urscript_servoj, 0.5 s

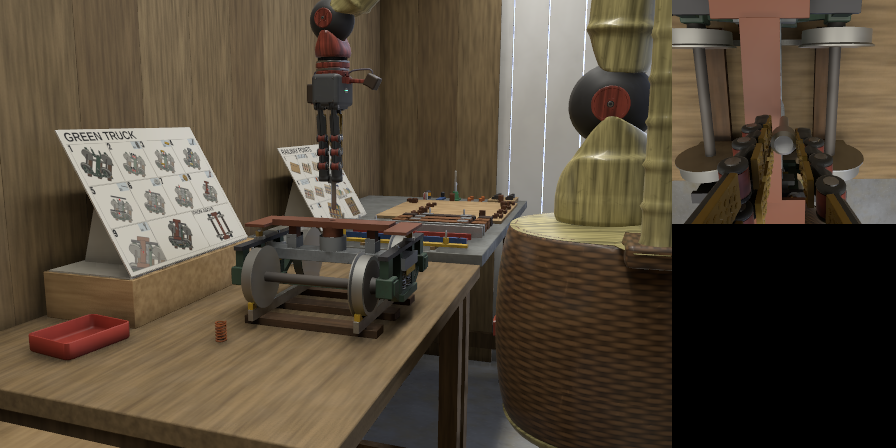R joints 4 -4 35 98 0 50 -5, 518 -29 272, 0 0 -100, 3 -100 0, 19. Torso joints 256. Base. Camera 62 1103 364, 37 -92 -16, -93 -37 -1
servoj([0.0614, -0.0696, 0.6170, 1.7045, -0.0023, 0.8813, -0.0921])
rq_move(217)
set_torso([0.256])
set_base([0.000, 0.000, 0.0000])

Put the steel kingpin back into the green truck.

servoj([0.0120, -0.0792, 0.6243, 1.7246, 0.0115, 0.8735, -0.0137])
rq_move(235)
set_base([0.000, 0.000, -0.0001])
